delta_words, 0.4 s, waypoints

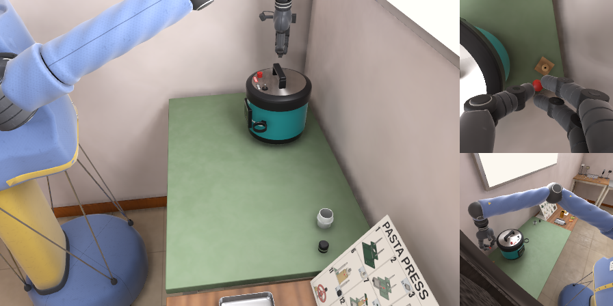R 185 655 1368, 3 99 12, 19 -13 97, 2, tips 0 -14 177, 15 16 179, -15 7 176. Base. Camera 916, -2 66 75, 100 3 0

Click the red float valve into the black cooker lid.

R left 68 up 53 near 112 ccw 16 tipleft 1 close 2t500505498i500493498m500500500 B500500500
